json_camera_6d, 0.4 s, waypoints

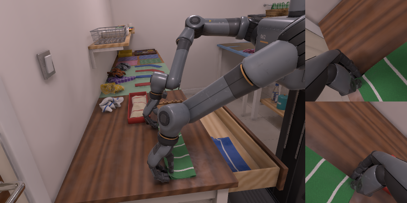R 24 111 971, 45 80 40, -89 44 12, 1, tips 16 39 123, 24 56 125, 6 57 124, -13 57 121. L 53 238 680, 46 80 39, 88 -45 -12, 1, tips 16 -39 122, 24 -56 125, 6 -57 124, -13 -57 121. Base. Camera 1325, -8 -91 -41
{"right": {"position": [0.024, 0.111, 0.971], "rotation": [0.079, 0.406, -0.911, -0.888, 0.443, 0.120], "gripper": 0.001, "thumb": [0.016, 0.039, 0.123], "index": [0.024, 0.056, 0.125], "middle": [0.006, 0.057, 0.124], "ring": [-0.013, 0.057, 0.121]}, "left": {"position": [0.053, 0.238, 0.680], "rotation": [-0.078, -0.399, 0.914, 0.884, -0.451, -0.121], "gripper": 0.001, "thumb": [0.016, -0.039, 0.122], "index": [0.024, -0.056, 0.125], "middle": [0.006, -0.057, 0.124], "ring": [-0.013, -0.057, 0.121]}, "base": [0.000, 0.000, 0.000]}

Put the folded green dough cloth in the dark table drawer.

{"right": {"position": [0.022, 0.110, 0.970], "rotation": [0.080, 0.406, -0.910, -0.900, 0.422, 0.110], "gripper": 0.031, "thumb": [0.017, 0.024, 0.124], "index": [0.025, 0.070, 0.125], "middle": [0.006, 0.071, 0.125], "ring": [-0.015, 0.070, 0.121]}, "left": {"position": [0.051, 0.238, 0.679], "rotation": [-0.079, -0.399, 0.913, 0.895, -0.433, -0.112], "gripper": 0.031, "thumb": [0.017, -0.023, 0.123], "index": [0.026, -0.071, 0.124], "middle": [0.006, -0.070, 0.124], "ring": [-0.015, -0.070, 0.121]}, "base": [0.000, 0.000, 0.000]}
